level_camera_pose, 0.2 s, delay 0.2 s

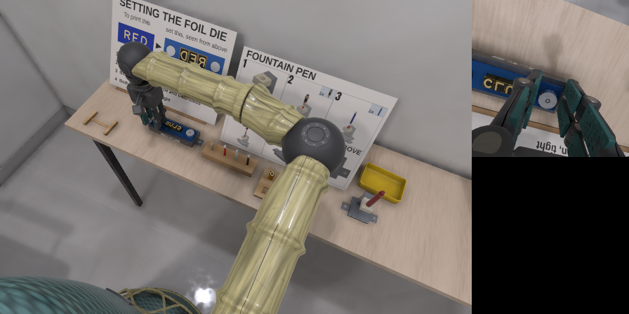R -221 744 572, 0 100 -1, -92 0 39, 32. Base. Camera 801, 4 86 51, 100 -5 0
R445686393500600499408500539032 B500500500

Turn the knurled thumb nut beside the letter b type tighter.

R445687393500600499408500539032
